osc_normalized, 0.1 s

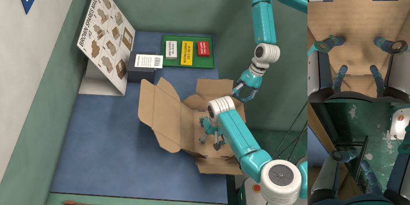R 356 -174 791, 29 21 -93, -59 80 0, 16, tips 0 -15 123, 96 0 108, 0 14 123, -92 0 112. L 479 23 803, 0 -24 -97, 70 69 -17, 76, tips 0 45 123, 45 0 123, 0 -44 123, -44 0 123. Base. Camera 641 736 1821, 5 -64 -77, -100 -7 0

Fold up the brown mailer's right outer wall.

[-0.002, 0.049, 0.008, -0.015, 0.012, 0.008, 0.74, 0.000, 0.000, 0.000, 0.000, 0.000, 0.000, 0.000, 0.000, 0.000, -0.006, 0.000, -0.012, 0.000, 0.000, 0.000, 0.000, 0.000, 0.000, -0.26, 0.000, 0.000, 0.000, 0.000, 0.000, 0.000, 0.000, 0.000, 0.000, 0.000, 0.000, 0.000, 0.000, 0.000, 0.000]
